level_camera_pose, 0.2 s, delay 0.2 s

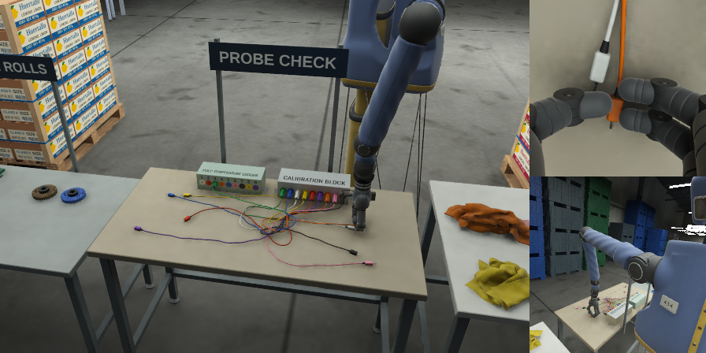R 361 1113 1399, 3 100 0, 12 0 99, 5, tips 0 -16 158, 15 10 160, -15 12 160. Base. Camera 1123, 0 54 84, 100 0 0
R590778600503600500512500599005t500500500i500500500m500500500 B500500500

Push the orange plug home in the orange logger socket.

R593778601503600500512500599006t500502499i500499500m500499499
